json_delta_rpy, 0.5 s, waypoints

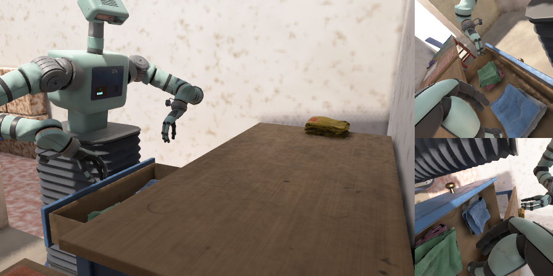R 325 -318 819, 52 -1 -85, 2 100 0, 22, tips 13 21 105, 18 55 106, 3 55 106. L 387 19 882, 0 0 -100, -3 100 0, 39, tips 13 -14 105, 18 -65 106, 4 -65 105. Base. Camera 1065 -1082 1214, -41 88 -25, 90 43 1

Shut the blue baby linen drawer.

{"right": {"position": {"x": -43.4, "y": -1.4, "z": -0.9}, "rotation": {"roll": -0.5, "pitch": -19.9, "yaw": 0.7}, "grip": 0.03, "thumb": {"thumb_x": 0.1, "thumb_y": 9.1, "thumb_z": 0.0}, "index": {"index_x": 0.0, "index_y": -12.0, "index_z": 0.1}, "middle": {"middle_x": 0.0, "middle_y": -11.2, "middle_z": 0.1}}, "left": {"position": {"x": 0.3, "y": 0.0, "z": -0.1}, "grip": 0.47, "thumb": {"thumb_x": 0.1, "thumb_y": 0.6, "thumb_z": -0.2}, "index": {"index_x": -0.1, "index_y": -0.4, "index_z": -0.2}, "middle": {"middle_x": 0.0, "middle_y": -0.2, "middle_z": -0.1}}, "base": {"forward": 0.0, "left": -0.2, "turn_left": 0.0}}
